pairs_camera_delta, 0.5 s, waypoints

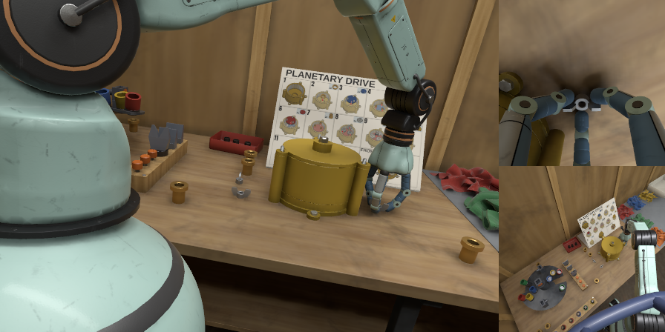R 297 88 797, -12 93 35, 43 37 -82, 24, tips 0 -19 147, 18 10 147, -18 10 147. Base. Camera 342, 12 -93 -35

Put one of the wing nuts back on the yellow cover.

position x=+0 y=+2 z=+1 rotation rx=+0.0 ry=+0.0 rz=+0.0 grip=-23 thumb thumb_x=+0 thumb_y=+3 thumb_z=+0 index index_x=-8 index_y=-5 index_z=+0 middle middle_x=+3 middle_y=-1 middle_z=-1 | base forward=+0 left=+0 turn_left=+0.0
